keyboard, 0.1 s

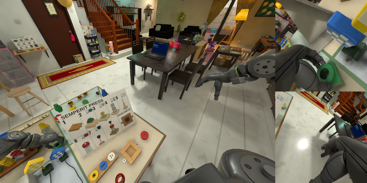R 327 281 333, 0 100 0, -35 0 94, 81, tips 13 -10 103, 18 89 104, 3 90 105, -11 90 102, -24 88 86. L -517 645 231, 0 100 0, -82 0 -58, 36, tips 13 -12 104, 20 -61 105, 6 -60 105, -8 -34 51, -17 -33 46. Base. Camera 686, 0 65 76, 100 0 0

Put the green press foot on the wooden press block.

L> d1 r22 x15 middle -1 -1 1 ring 0 0 -2 little 0 0 -1
